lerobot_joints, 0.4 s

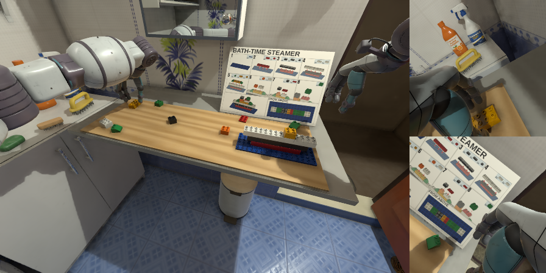R joints 148 58 -103 97 77 -66 43, 850 -334 146, 0 -1 -100, 100 0 0, 58, tips 21 19 153, 34 97 154, 9 97 154. L joints 129 43 -90 63 53 -103 104, 926 513 51, 1 4 -100, -2 -100 -4, 50, tips 21 -23 153, 34 -93 155, 9 -93 154. Torso joints 279. Base. Head 11 38. Camera 263 17 391, 77 16 -61, 20 -98 0
{"right_j1.pos": 147.6, "right_j2.pos": 57.7, "right_j3.pos": -103.1, "right_j4.pos": 97.0, "right_j5.pos": 77.0, "right_j6.pos": -65.6, "right_j7.pos": 42.9, "right_grip.pos": 49, "right_thumb_x.pos": 20.9, "right_thumb_y.pos": 18.9, "right_thumb_z.pos": 152.7, "right_index_x.pos": 34.1, "right_index_y.pos": 96.9, "right_index_z.pos": 154.2, "right_middle_x.pos": 9.3, "right_middle_y.pos": 97.4, "right_middle_z.pos": 154.4, "left_j1.pos": 128.5, "left_j2.pos": 42.6, "left_j3.pos": -90.2, "left_j4.pos": 63.2, "left_j5.pos": 52.6, "left_j6.pos": -103.4, "left_j7.pos": 103.9, "left_grip.pos": 42, "left_thumb_x.pos": 21.0, "left_thumb_y.pos": -23.1, "left_thumb_z.pos": 152.9, "left_index_x.pos": 33.8, "left_index_y.pos": -93.1, "left_index_z.pos": 154.6, "left_middle_x.pos": 9.1, "left_middle_y.pos": -93.4, "left_middle_z.pos": 154.3, "t1.pos": 279.1, "forward.pos": 0.0, "left.pos": 0.0, "turn_left.pos": 0.0, "pan.pos": 11.3, "tilt.pos": 37.8}

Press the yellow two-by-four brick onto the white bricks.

{"right_j1.pos": 142.4, "right_j2.pos": 55.6, "right_j3.pos": -101.5, "right_j4.pos": 93.7, "right_j5.pos": 87.3, "right_j6.pos": -55.6, "right_j7.pos": 16.2, "right_grip.pos": 49, "right_thumb_x.pos": 21.0, "right_thumb_y.pos": 18.8, "right_thumb_z.pos": 152.7, "right_index_x.pos": 34.0, "right_index_y.pos": 97.0, "right_index_z.pos": 154.2, "right_middle_x.pos": 9.3, "right_middle_y.pos": 97.5, "right_middle_z.pos": 154.3, "left_j1.pos": 127.7, "left_j2.pos": 42.7, "left_j3.pos": -91.1, "left_j4.pos": 63.0, "left_j5.pos": 52.8, "left_j6.pos": -101.8, "left_j7.pos": 104.7, "left_grip.pos": 32, "left_thumb_x.pos": 21.1, "left_thumb_y.pos": -27.8, "left_thumb_z.pos": 152.9, "left_index_x.pos": 33.8, "left_index_y.pos": -85.2, "left_index_z.pos": 154.6, "left_middle_x.pos": 9.1, "left_middle_y.pos": -85.5, "left_middle_z.pos": 154.3, "t1.pos": 277.9, "forward.pos": 0.1, "left.pos": 0.1, "turn_left.pos": 0.0, "pan.pos": 11.3, "tilt.pos": 37.8}
